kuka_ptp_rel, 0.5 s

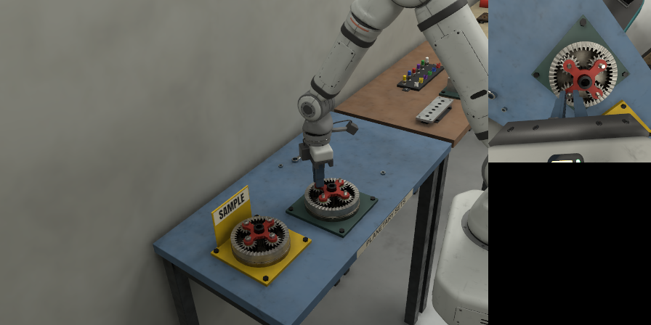R joints 12 29 121 0 30 133, 495 -91 74, 0 0 -100, -58 82 1, 13. Torso joints 538. Base. Camera 143 881 814, 42 -73 -54, -89 -44 -11

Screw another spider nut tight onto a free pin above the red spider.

PTP_REL {A1 -0.01, A2 -1.46, A3 -0.07, A4 -0.02, A5 1.46, A6 0.17}
GRIP(28.1)
